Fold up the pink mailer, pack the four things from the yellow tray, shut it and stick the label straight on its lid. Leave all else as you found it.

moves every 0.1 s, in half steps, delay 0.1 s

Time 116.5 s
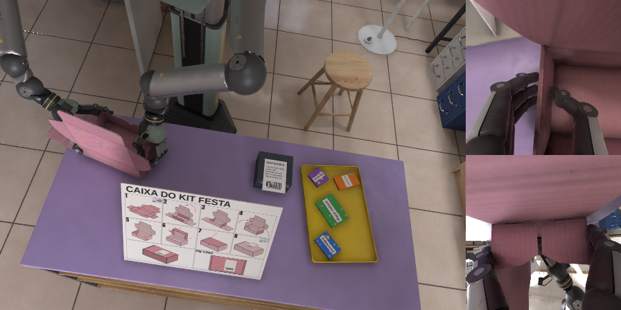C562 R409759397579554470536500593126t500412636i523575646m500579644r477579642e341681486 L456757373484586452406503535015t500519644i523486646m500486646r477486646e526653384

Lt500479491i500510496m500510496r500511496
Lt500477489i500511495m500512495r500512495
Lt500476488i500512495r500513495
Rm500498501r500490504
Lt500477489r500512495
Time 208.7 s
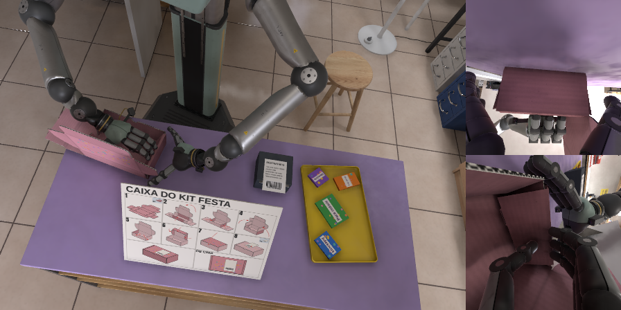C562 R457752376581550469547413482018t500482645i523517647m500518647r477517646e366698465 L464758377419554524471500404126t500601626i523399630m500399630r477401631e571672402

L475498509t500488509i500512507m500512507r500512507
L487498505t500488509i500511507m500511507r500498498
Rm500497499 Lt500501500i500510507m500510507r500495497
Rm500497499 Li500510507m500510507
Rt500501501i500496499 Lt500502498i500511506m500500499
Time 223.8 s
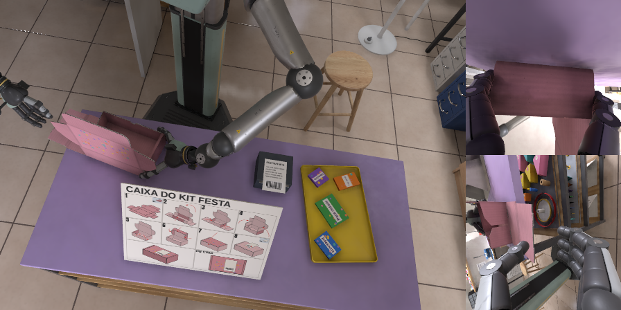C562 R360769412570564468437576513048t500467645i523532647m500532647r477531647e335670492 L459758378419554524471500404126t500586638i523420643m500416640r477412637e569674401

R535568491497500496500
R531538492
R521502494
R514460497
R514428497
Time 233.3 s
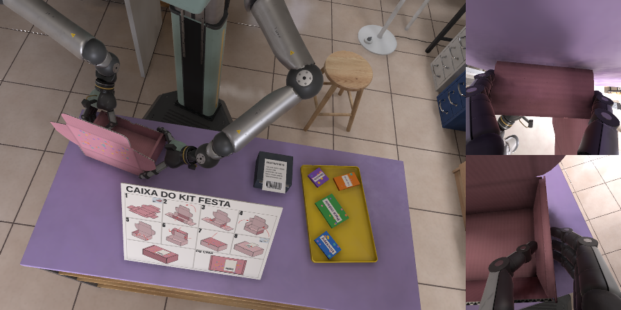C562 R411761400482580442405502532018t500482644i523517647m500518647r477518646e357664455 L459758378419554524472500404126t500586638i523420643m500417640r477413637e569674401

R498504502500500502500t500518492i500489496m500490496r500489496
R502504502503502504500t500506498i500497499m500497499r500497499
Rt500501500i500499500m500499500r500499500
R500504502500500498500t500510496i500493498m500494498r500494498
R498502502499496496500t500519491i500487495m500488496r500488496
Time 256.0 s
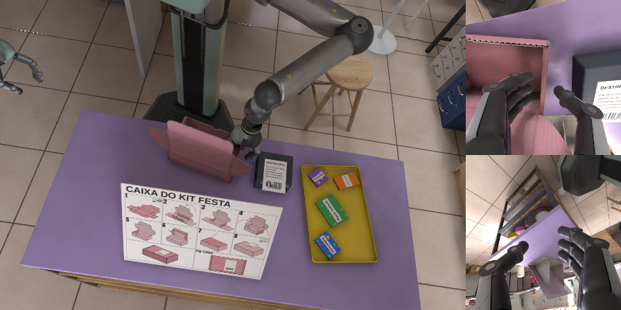C562 R361725417542589481565486575049t500466645i523532647m500532647r477532647e330643504 L533745379490599492594507468037t500528645i523473647m500473646r477473647e597652424

L530458496512468487500t500512500i500488500m500488500r500488500
L531466494512464487500t500513500i500488500m500488500r500488500
L520480496509476492500t500513500i500488500m500488500r500488500
L508492500t500513500i500488500m500488500r500488500
hold
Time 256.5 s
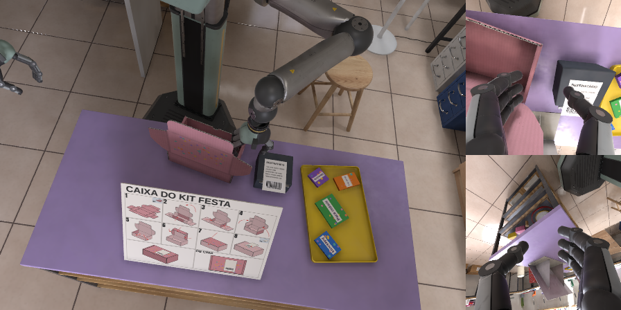C562 R361725417542589481565486575049t500466645i523532647m500532647r477532647e330643504 L540737378499600500600501492076t500547645i523454647m500454647r477454647e596651422

L501498504
hold
hold
B498505500
B496514500
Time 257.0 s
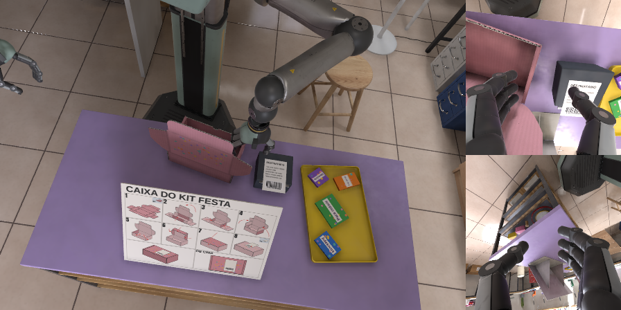C562 R361725417542589480565486575049t500466645i523532647m500532647r477532647e330643504 L540737378500600500600500492085t500552645i523449647m500449647r477449647e596651422

B492525499
R510494500500500500500 B489534499
B486543500
L506500501500498500500 B483550500
B481555499
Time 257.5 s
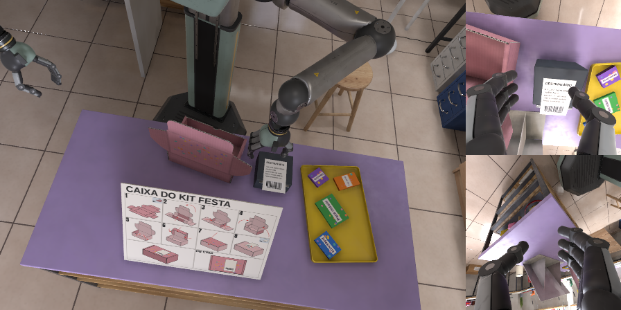C562 R382725415543588480565485575049t500466645i523532647m500532647r477532647e351643503 L561737376500600500600500492085t500552645i523449647m500449647r477449647e617651420

B480560499
B480563499
B479565499
B479563499
B480561499
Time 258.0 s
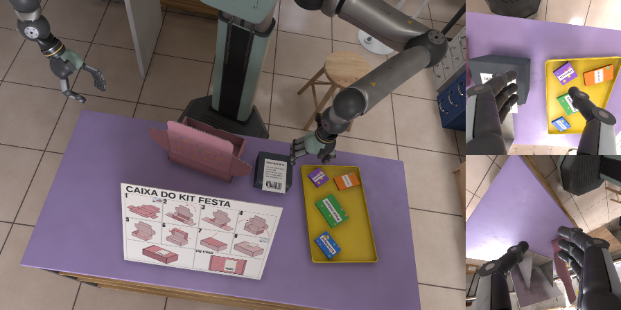C562 R418724413542588480565485575049t500466645i523532647m500532647r477532647e386643501 L596737373500600500600500492085t500552645i523449647m500449647r477449647e652651416

B481558499
B483553499
B485546499
B487537499
B490529500
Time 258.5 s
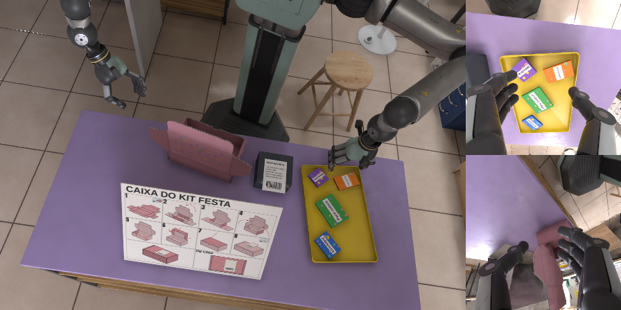C562 R444724410542589480565486574049t500466645i523532647m500532647r477532647e411643499 L623737370500600500600500492085t500552645i523449647m500449647r477449647e676651413

B494520500
B497509500
hold
hold
R499500504
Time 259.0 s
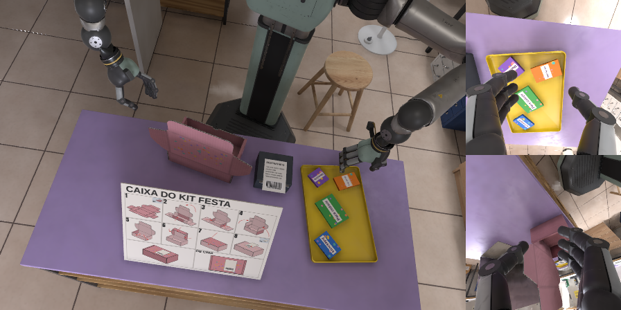C562 R451725410542588480565485574049t500466645i523532647m500532647r477532647e420643498 L629737369500600500600500492085t500552645i523449647m500449647r477449647e685651412

hold
L505500503
hold
hold
hold
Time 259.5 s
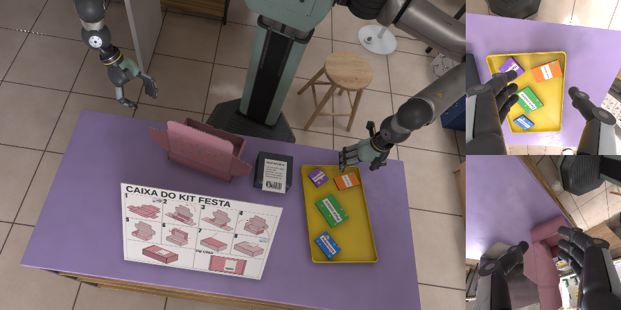C562 R451725410542588480565486574049t500466645i523532647m500532647r477532647e420643498 L629737370500600500600500492085t500552645i523449647m500449647r477449647e685651413

L481514463500478500500
L463528424498456502500
L456536411498448502500e440510432
L456534409498446502500e434504433
L458532410498446502500e428508435
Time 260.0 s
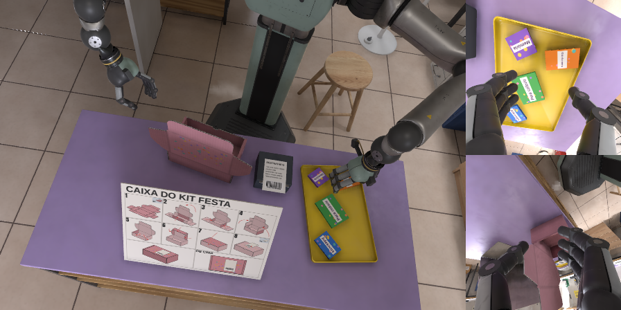C562 R451725410542588480565485574049t500466645i523532647m500532647r477532647e420643498 L621743354499600500597501523085t500552645i523449647m500449647r477449647e677653402

L462530418496450501500
L476518452496470501500
L491504483
hold
hold
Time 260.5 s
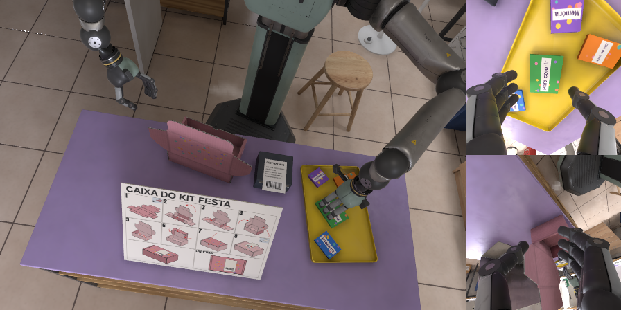C562 R451725410542588480565485574049t500466645i523532647m500532647r477532647e420643498 L614748339498600499587503550085t500552645i523449647m500449647r477449647e664655392

hold
hold
L500532500
L502564498500498500500
L502568500
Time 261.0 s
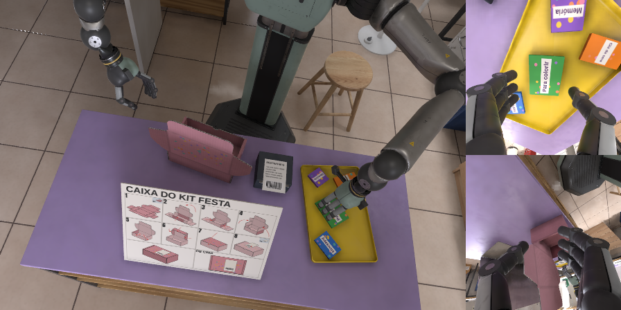C562 R451725410542588480565485574049t500466645i523532647m500532647r477532647e420643498 L614753339498600499587503549085t500552645i523449647m500449647r477449647e663656391

L502552500
L500536502
L501524504
L501512504
Li500500499
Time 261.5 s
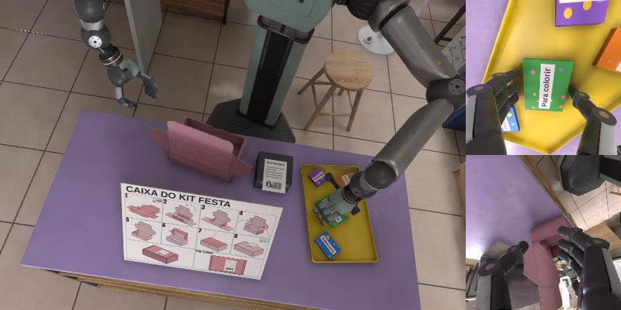C562 R451725410542588480565485574049t500466645i523532647m500532647r477532647e420643498 L614764339498600498586503550086t500553645i523449647m500449647r477449647e660661390

hold
hold
Lt500498500i500501500m500502500r500501500
L503510504t500497500m500501500
Lt500493500i500503500m500503500r500502500
Lt500490500i500505500m500504500r500504500
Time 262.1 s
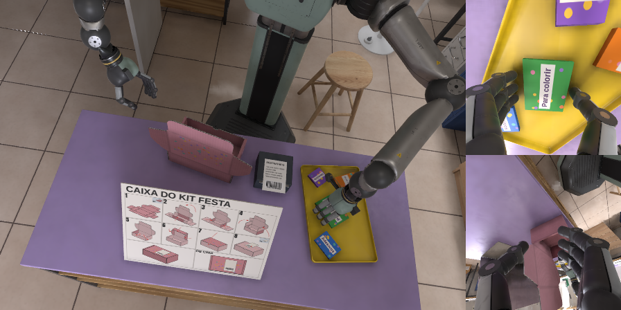C562 R450725410542588480565485574049t500466645i523532647m500532647r477532647e420643498 L614764339498600498586502550086t500553645i523450646m500450646r477449647e660661390

hold
Lt500490500i500505500m500504500
Lm500504500r500504500
Lt500491500r500504500
Lt500491500i500504500m500504500r500504500
L501508504
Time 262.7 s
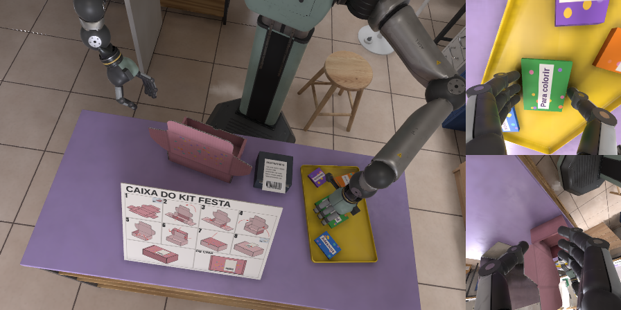C562 R450725410542588480565485574049t500466645i523532647m500532647r477532647e420643498 L614764339498600498586502550077t500548644i523454646m500454646r477453646e660662390

L501506504t500491500i500504500m500504500r500504500
Lt500490500i500505500m500505500r500505500
hold
Lt500490500i500506500m500505500r500504500
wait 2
L500502502
L500498502
L500492502
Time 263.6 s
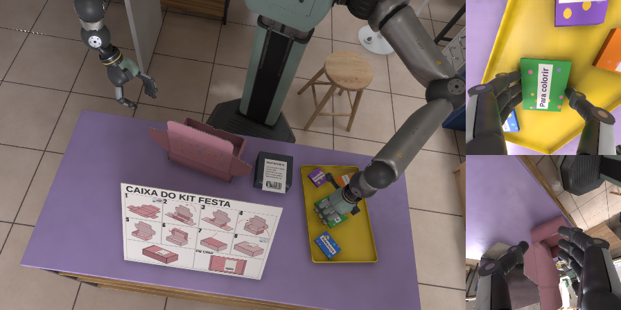C562 R451725410542588480565485574049t500466645i523532647m500532647r477532647e420643498 L614764339498600499586502550071t500545644i523457646m500457646r477456646e660661390

L500484502
L501472504
L499458504500502500500
L489432508500510500500e504468499
L475410517500516500500e504458499
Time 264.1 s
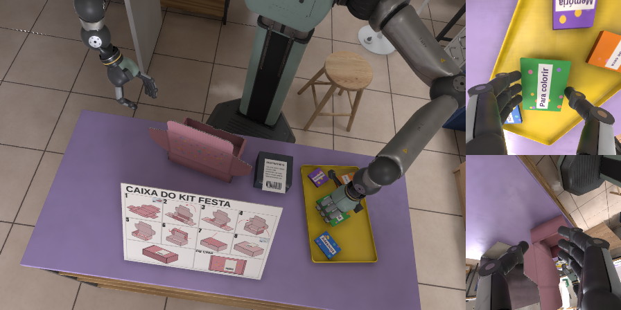C562 R451725410542588480565485574049t500466645i523532647m500532647r477532647e420643498 L614754340498600498588503547071t500545644i523456646m500456646r477456646e662657391

L455408531500520500500e497452496
Re501496494 L439420542500520500500e483446487
L424446549500520500500e468444482
L415468555502520500500e454448474
L412486560502520500500e444452472
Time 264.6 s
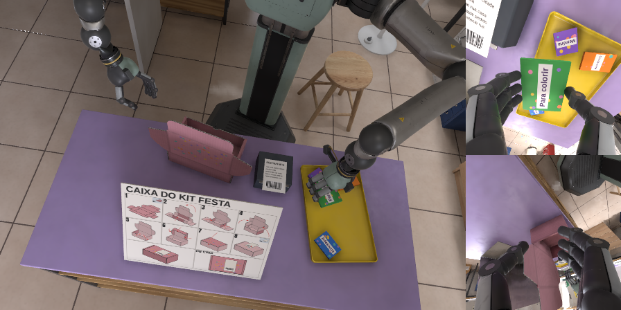C562 R451725410542588480565485574049t500466645i523532647m500532647r477532647e420643498 L599737349497600498595503532071t500545644i523456646m500456646r477456646e660646389

L408494561500522500500e439468471
L408498563500522500500e437486471
L410500562502520500500
L407500565502520502500
L408498561500520502500
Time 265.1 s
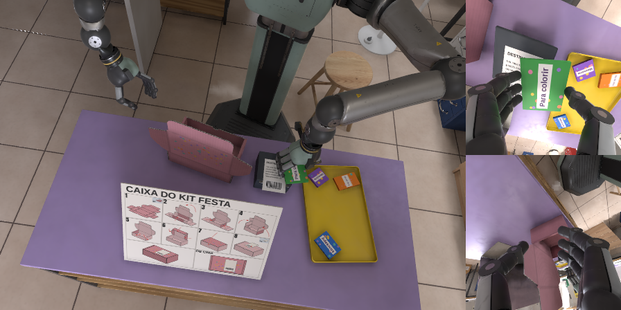C562 R451725410542588480565485574049t500466645i523532647m500532647r477532647e420643498 L574736366498600499599502513071t500545644i523456646m500456646r477456646e644639382

L402500550500520502500e408498477
L397502536500520500500e394496480
L396502529500520500500e391502487
L393502527500522502500e395506494
L395502525500522502500e393504503
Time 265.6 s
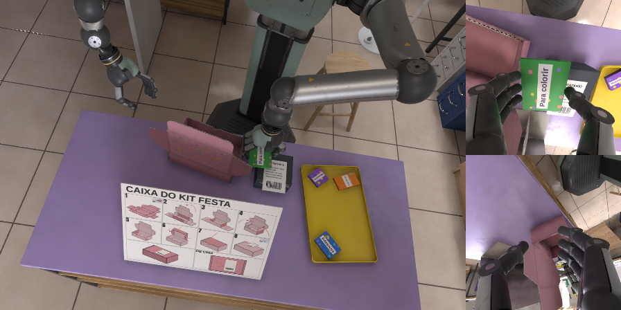C562 R450725410542588480565485574049t500466645i523532647m500532647r477532647e420643498 L543737378498600500600502491071t500545644i523456646m500456646r477456646e613639377

L395502525500520500500e392504509
L393502527498520500500e387504518
L395502527498520502500
L395500525500520502500
L401502524500520502500
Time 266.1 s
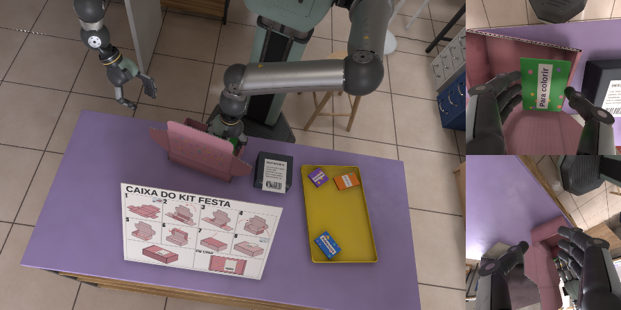C562 R450725410542588480565485574049t500466645i523532647m500532647r477532647e420643499 L516738384498600501597502474071t500545644i523456646m500456646r477456646e590639380

L442500515
L485498505
L504498499
hold
hold
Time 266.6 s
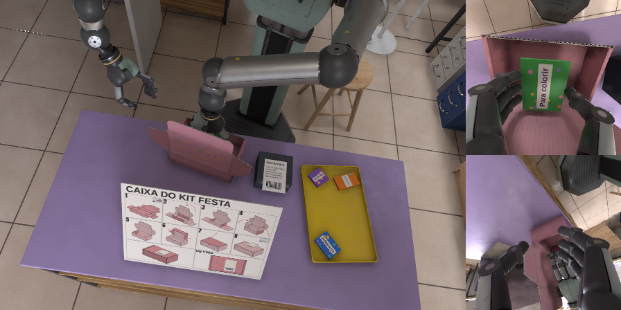C562 R451725410542588480565485574049t500466645i523532647m500532647r477532647e420643498 L505738387497600501595503468071t500545644i523456646m500456646r477456646e577641385

hold
L502538500500502500500
L502578498
L501596496e477556509
L501590496
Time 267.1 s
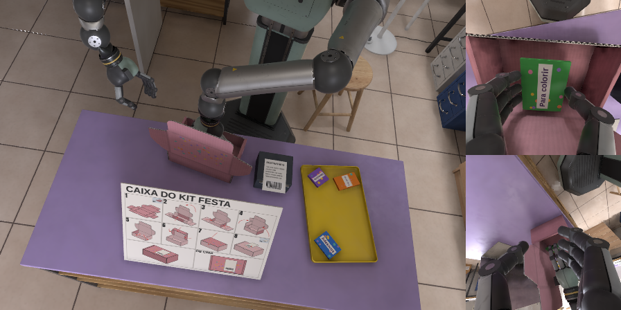C562 R450725410542588480565485574049t500466645i523532647m500532647r477532647e420643498 L505752386498600501594503467071t500545644i523456646m500456646r477456646e574649386

L504570499
L502544502
L502522500
L504512501t500493500i500505500
Lt500498500i500502500m500501500r500501500
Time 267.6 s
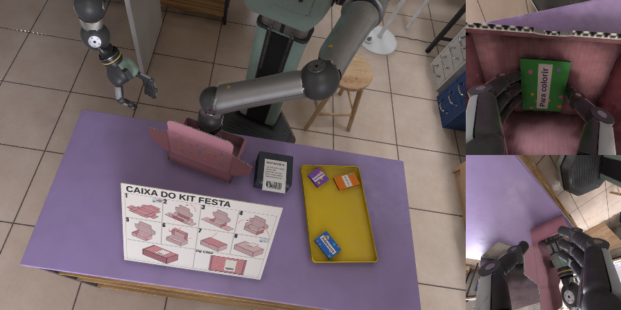C562 R450725410542588480565485574049t500466645i523532647m500532647r477532647e420643498 L505764386497600501594503467071t500545644i523456646m500456646r477456646e572656387

Lt500501500i500499500m500499500r500499500
hold
Lt500501500i500499500m500499500r500499500
Lt500501500i500499500m500499500r500499500
L502498502t500502500i500499500m500499500r500499500
Lr500499500
L502494502
L502484502
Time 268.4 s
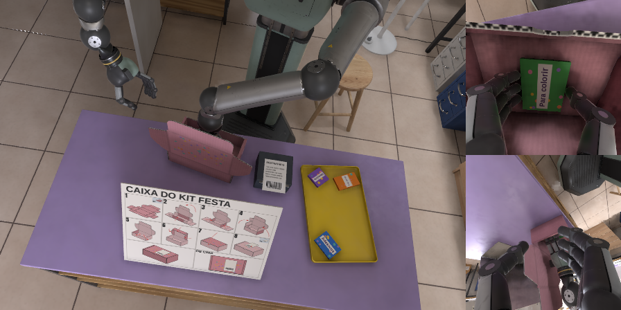C562 R450725410542588480565485574049t500466645i523532647m500532647r477532647e420643498 L505764386497600501594503467075t500547644i523454646m500454646r477454646e572656387

L502470500
L502448500
L502428502r500501500
L503418504i500500501e506446497
Re499500496 L513420502500498500500t500497500i500502500m500502500r500502500
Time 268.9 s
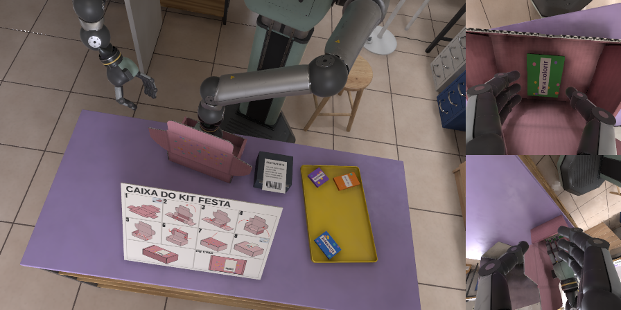C562 R450725410543588480565485574049t500466645i523532647m500532647r477532647e420642498 L505749386497600501594503467075t500547644i523454646m500454646r477455646e575647386

L556432493500492500500t500494500i500505500m500505500r500505500
L604452488502484498500i500505500r500505500e597470465
L628464477500464500500t500495500i500505500m500505500r500505500e614466468
L634482476500444500500i500502500m500502500r500501500e616468477
L633492474500432500500t500494500i500503500m500503500r500503500e619482485
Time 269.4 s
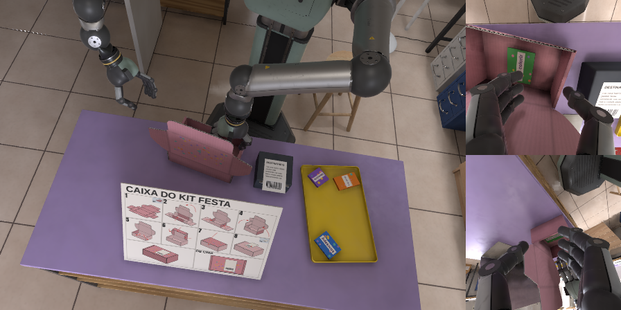C562 R451725410542588480565485574049t500466645i523532647m500532647r477532647e420643498 L530737381497600499600503493064t500541644i523460646m500460646r477460646e601637378

L629496473502430500500t500500501i500501500m500500501r500501500
L633498470502426500500t500497500i500502500m500502500r500503500
L631498472500428500500t500501500i500501500m500501500r500501500
L636500475500428498500e620508519
L633500482500430500500e614502531
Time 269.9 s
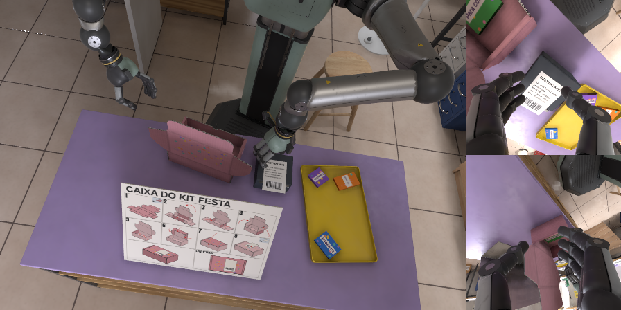C562 R450725410543588480565485574049t500466645i523532647m500532647r477532647e420643499 L562737374497600498586504551061t500539645i523461646m500461646r477462646e629638378

L635498484500428500500
L636498486500426500500
L634498486500428498500
L634502488500428498500
L632514486500428500500
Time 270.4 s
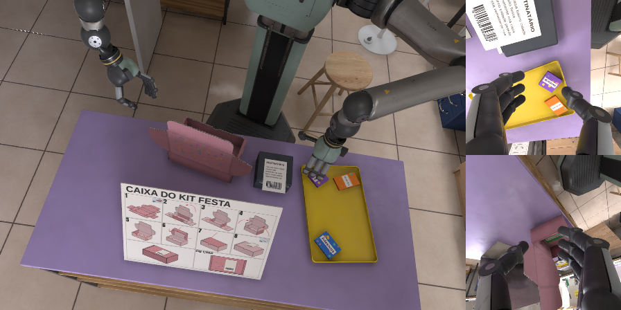C562 R451725410542588480565485574049t500466645i523532647m500532647r477532647e420643498 L602737368499600497527503596061t500540645i523461646m500461646r477462646e667643395

L622530488500430500500e573520563
L618552489500428498500
L602560490500434498500
L566544495500458498500
L520512498498486500500
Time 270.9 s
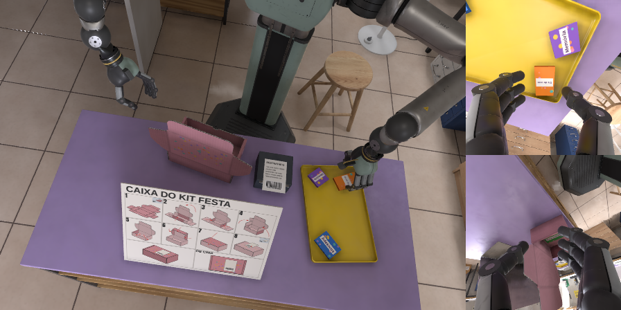C562 R451725410542588480565485574049t500466645i523532647m500532647r477532647e420643498 L629748365501600498471502596061t500540645i523461646m500461646r477462646e681648407

hold
hold
hold
L500498502
L503518504
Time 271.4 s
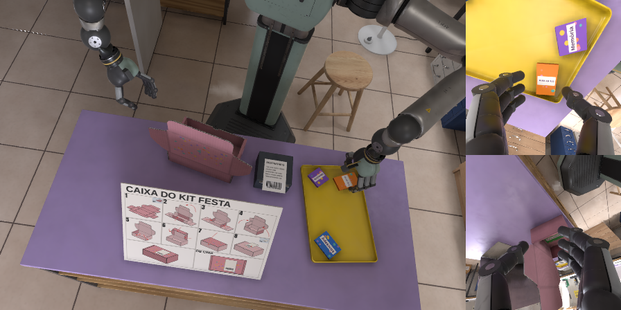C562 R451725410542588480565485574049t500466645i523532647m500532647r477532647e420643498 L629749365501600497468503595061t500540645i523461646m500461646r477462646e682649409

L504554509
L504572511
L505562507
L503544504500502500500
L500530502
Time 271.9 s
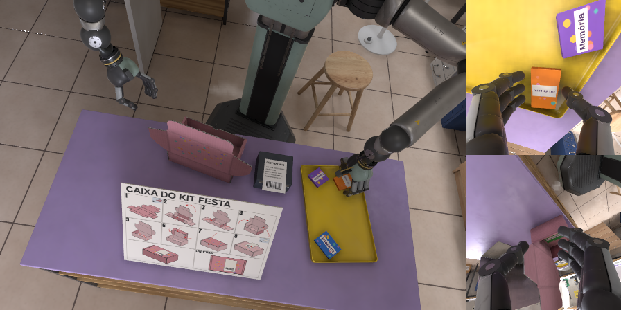C562 R451725410542588480565485574049t500466645i523532647m500532647r477532647e420643498 L630763366501600497469503595061t500540645i523461646m500461646r477462646e680652406

L500518502
hold
Lt500497501i500504500m500504500r500503500
Lt500495501i500505500m500505500r500505500
hold
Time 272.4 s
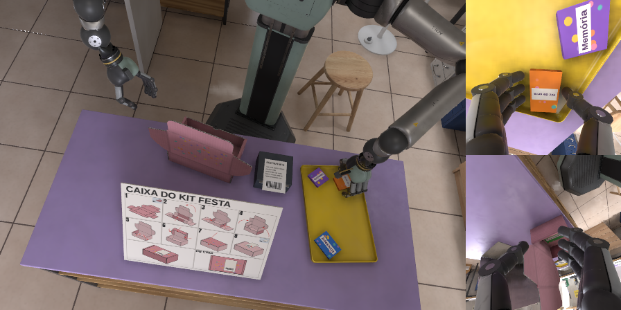C562 R450725411542588480565485574049t500466645i523532647m500532647r477532647e420643498 L630764366500600498469502595060t500540644i523462646m500462646r477463646e679652405

Li500505500m500505500r500505500
Li500505500m500505500r500505500
Lm500505500r500505500
Lt500500501i500505500m500505500r500505500
Lm500505500r500505500
Li500505500m500505500r500505500
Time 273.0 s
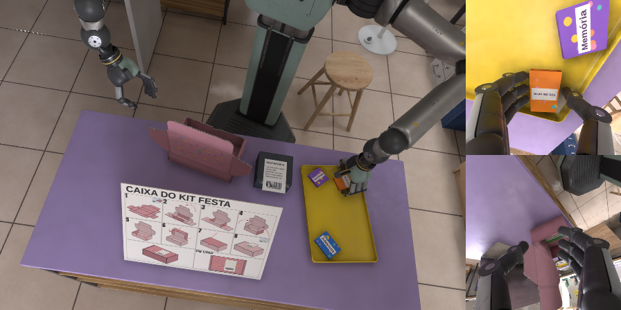C562 R450725411542588480565485574049t500466645i523532647m500532647r477532647e420643498 L630764366500600498470502595054t500539644i523467646m500468646r477470646e679653405

Lm500505500r500505500
Li500505500m500505500r500505500
Lm500505500r500505500
Li500504500m500505500r500505500
Li500504500m500505500r500505500
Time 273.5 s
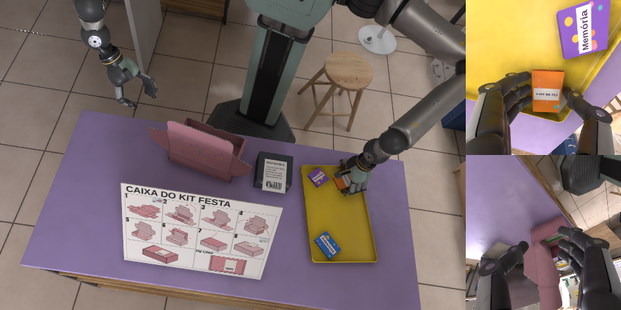C562 R450725411542588480565485574049t500466645i523532647m500532647r477532647e420643498 L630764366500600498470502595049t500540644i523472646m500474646r477475647e679653405

Li500504500m500504500r500499500
Li500504500m500501500r500499500
Lt500499500i500504500m500499500
Li500499500m500500501r500501500
Lt500495500i500501500m500502500r500502500
L501516504t500492500i500503499m500503499r500504499
L501516504498498498500t500491500m500504499
hold
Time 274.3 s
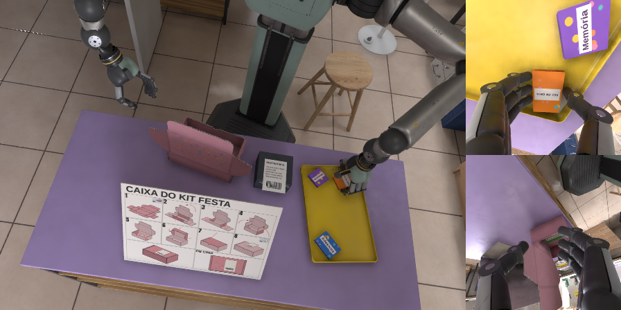C562 R450725411542588480565485574049t500466645i523532647m500532647r477532647e420643498 L630764366500600498470502595047t500540644i523474646m500475646r477476646e679653405

Li500503500
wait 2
L500510502
L500504502
L500498502
L502490502
L502476502
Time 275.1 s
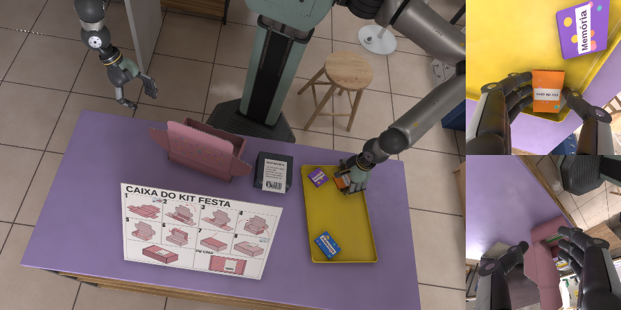C562 R451725410542588480565485574049t500466645i523532647m500532647r477532647e420643498 L630763366501600498469502595046t500539644i523474646m500475646r477476646e680652406

L498462502498502500500
L491438504500518500500
L482418503500534500500
L462422505500540500500
L442432507500542500500
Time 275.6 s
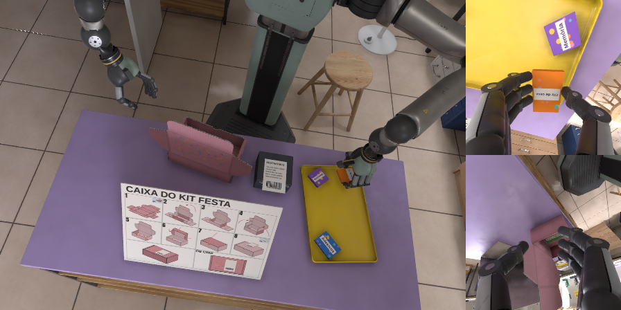C562 R451724410542588480565486574049t500466645i523532647m500532647r477532647e420643498 L626747367500600497489503599046t500539645i523474646m500475646r477476646e682649408

L430440506500542498500e464472460
L428450508502540498500
L420470509502542500500
L412490511500542500500
L411498511500542500500
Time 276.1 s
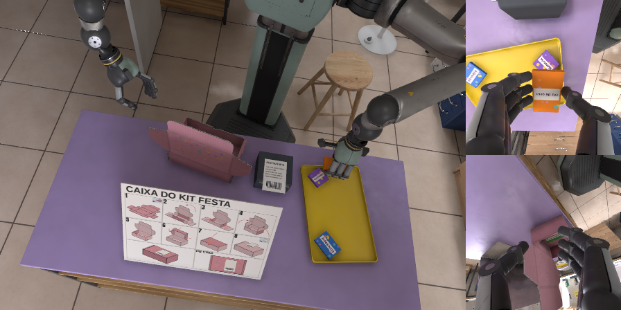C562 R451725410542588480565485574049t500466645i523532647m500532647r477532647e420643498 L605736369500600497529503596046t500539645i523474646m500475646r477476646e670643396

L408500510500542500500
L406500510500542502500e421486450
L411500511502540502500
L408498510500540500500e412480458
L410498509500540500500e405472464
